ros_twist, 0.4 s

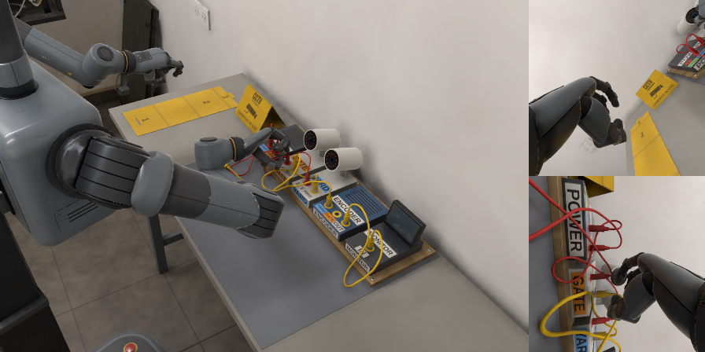R 621 -120 92, 50 -74 -45, 85 32 42, 12, tips 18 27 108, 26 66 109, 6 44 75, -13 40 67. L 544 282 196, 56 14 -82, -80 34 -49, 12, tips 18 -26 107, 26 -66 109, 6 -44 75, -13 -41 66. Base. Camera -179 -808 927, 54 53 -65, 70 -71 1

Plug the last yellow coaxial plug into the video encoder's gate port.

right_twist: {linear: {x: -0.095, y: 0.113, z: 0.005}, angular: {x: 0.55, y: 0.15, z: -0.11}}
right_gripper: {position: 0.012}
right_thumb: {thumb_x: 0.000, thumb_y: 0.000, thumb_z: 0.000}
right_index: {index_x: 0.000, index_y: 0.003, index_z: 0.000}
right_middle: {middle_x: 0.000, middle_y: 0.000, middle_z: 0.000}
right_ring: {ring_x: 0.000, ring_y: 0.000, ring_z: 0.000}
left_twist: {linear: {x: 0.000, y: 0.000, z: 0.000}, angular: {x: 0.00, y: 0.00, z: 0.00}}
left_gripper: {position: 0.012}
left_thumb: {thumb_x: 0.000, thumb_y: 0.000, thumb_z: 0.000}
left_index: {index_x: 0.000, index_y: 0.000, index_z: 0.000}
left_middle: {middle_x: 0.000, middle_y: 0.000, middle_z: 0.000}
left_ring: {ring_x: 0.000, ring_y: 0.000, ring_z: 0.000}
cmd_vel: {linear: {x: 0.000, y: 0.000}, angular: {z: 0.000}}
